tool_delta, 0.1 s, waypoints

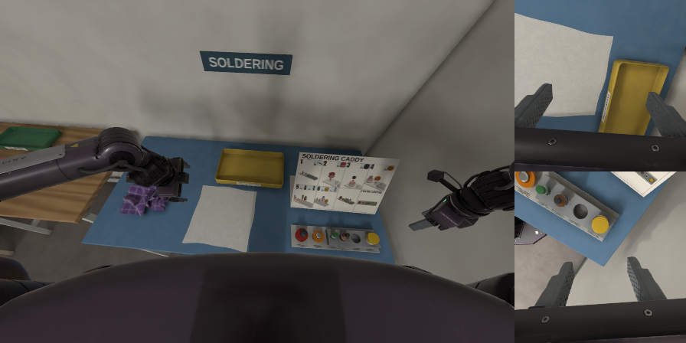R 510 531 159, 0 100 0, 84 0 54, 62. L -259 538 296, 0 94 34, 0 -34 94, 110. Base. Head 0 57. Camera 845, 0 84 54, 100 0 0

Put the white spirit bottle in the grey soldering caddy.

R498499499500499500501 L500498498500500500500 B508498513 E501500
